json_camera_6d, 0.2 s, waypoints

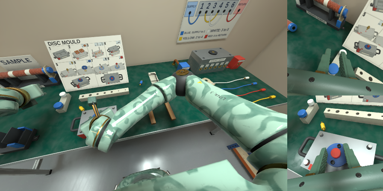R -212 91 432, -53 -5 85, 74 -51 43, 38. L -477 -13 422, -47 -16 87, 82 -45 36, 22. Base. Head -12 51. Camera 487, 0 -63 -78
{"right": {"position": [-0.212, 0.091, 0.432], "rotation": [-0.415, -0.858, -0.304, 0.742, -0.512, 0.432], "gripper": 0.038}, "left": {"position": [-0.477, -0.013, 0.422], "rotation": [-0.332, -0.880, -0.340, 0.817, -0.449, 0.362], "gripper": 0.022}, "base": [0.000, 0.000, 0.000], "head": [-0.208, 0.889]}

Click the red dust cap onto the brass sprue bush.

{"right": {"position": [-0.194, 0.071, 0.417], "rotation": [-0.418, -0.857, -0.302, 0.750, -0.513, 0.419], "gripper": 0.038}, "left": {"position": [-0.476, -0.013, 0.422], "rotation": [-0.332, -0.880, -0.340, 0.817, -0.449, 0.362], "gripper": 0.022}, "base": [0.000, 0.000, 0.000], "head": [-0.198, 0.891]}
